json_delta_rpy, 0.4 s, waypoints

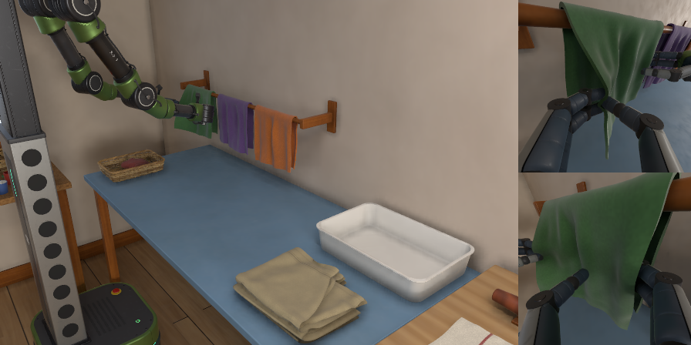R 683 96 269, 70 68 -21, 70 -72 0, 44, tips 0 -31 145, 12 30 147, -12 30 147. L 639 261 264, 76 -59 -26, -61 -79 0, 0, tips 0 5 141, 12 -6 144, -12 -6 144. Base. Camera -348 -1774 811, 54 75 -38, 81 -59 -3

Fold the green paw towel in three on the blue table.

{"right": {"position": {"x": -1.5, "y": -0.1, "z": -5.1}, "rotation": {"roll": -0.7, "pitch": 0.8, "yaw": 0.0}, "thumb": {"thumb_x": 0.0, "thumb_y": -0.3, "thumb_z": -0.1}, "index": {"index_x": 0.0, "index_y": 0.1, "index_z": -0.1}, "middle": {"middle_x": 0.0, "middle_y": 0.1, "middle_z": -0.1}}, "left": {"position": {"x": 0.0, "y": -0.1, "z": 0.1}, "thumb": {"thumb_x": 0.0, "thumb_y": -17.2, "thumb_z": -10.0}, "index": {"index_x": 0.0, "index_y": 15.8, "index_z": -7.4}, "middle": {"middle_x": 0.0, "middle_y": 15.9, "middle_z": -8.1}}, "base": {"forward": 0.0, "left": -0.1, "turn_left": 0.0}}
